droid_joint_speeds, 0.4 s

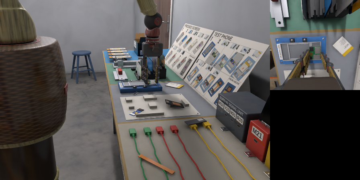R joints -21 36 35 82 0 27 -72, 574 216 850, -1 0 -100, 100 6 -1, 41. Torso joints 336. Camera 377 -912 1217, 10 93 -35, 99 -10 0

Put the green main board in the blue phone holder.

[0.00, 0.00, 0.00, 0.00, -0.01, 0.00, 0.02, 0.61, 0.000]
